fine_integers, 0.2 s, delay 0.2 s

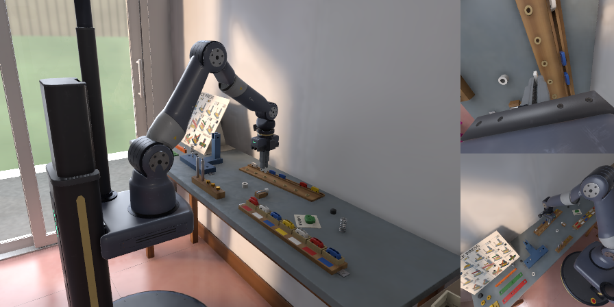R 545 41 73, 1 0 -100, 100 9 1, 6. Base. Camera -295 -988 570, 52 79 -32, 84 -54 2
54529,4067,7322,21167,23163,68,574,0,0,0

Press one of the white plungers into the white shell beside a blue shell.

47913,-4586,8118,21491,22911,-69,7,2,-6,-1
